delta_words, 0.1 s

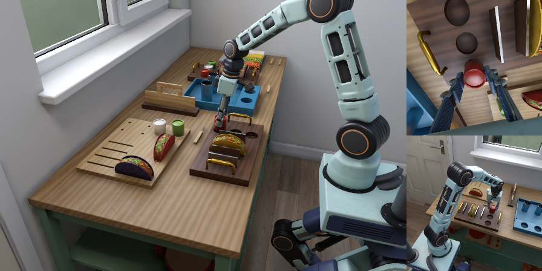R 81 625 1098, -13 99 4, -29 0 -96, 47. Base. Camera 707, 1 54 84, 100 -2 0

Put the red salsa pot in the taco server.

R left 1 down 3 close 3 B500500500
